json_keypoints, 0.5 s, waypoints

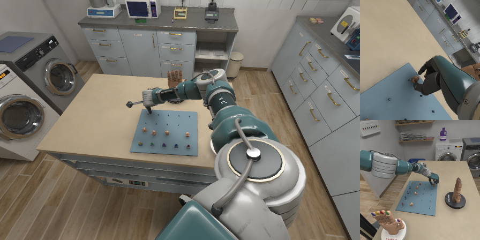R 643 -360 42, 2 -2 -100, 88 -47 2, 15, tips 15 26 124, 15 67 125, 6 44 74, -10 40 66, -21 39 60. Base. Camera 105 -60 716, 41 -44 -80, -73 -68 0
{"arm": {"points": [641.3, -358.0, 161.9, 628.0, -351.9, 41.6, 658.4, -368.2, 42.3], "thumb": [14.9, 25.9, 124.1], "index": [15.4, 67.1, 125.0], "middle": [6.2, 43.8, 74.3], "ring": [-10.1, 40.2, 66.1], "little": [-21.5, 39.0, 59.7]}, "base": [0.0, 0.0, 0.000]}

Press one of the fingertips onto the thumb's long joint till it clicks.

{"arm": {"points": [641.1, -358.4, 146.3, 627.9, -352.3, 25.9, 658.5, -368.7, 26.8], "thumb": [14.7, 25.8, 124.1], "index": [15.1, 67.5, 125.0], "middle": [6.2, 43.5, 73.9], "ring": [-10.0, 40.0, 65.6], "little": [-21.2, 39.0, 59.8]}, "base": [0.0, -0.1, 0.000]}
